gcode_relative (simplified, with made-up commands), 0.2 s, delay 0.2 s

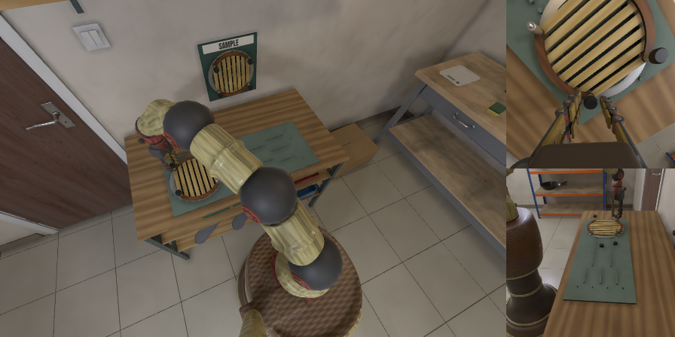R 689 309 72, 1 1 -100, -80 60 0, 40. Camera 42 168 938, 46 -21 -86, -41 -91 1

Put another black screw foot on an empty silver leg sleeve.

G91 G1 X-0.4 Y-0.3 Z10.4
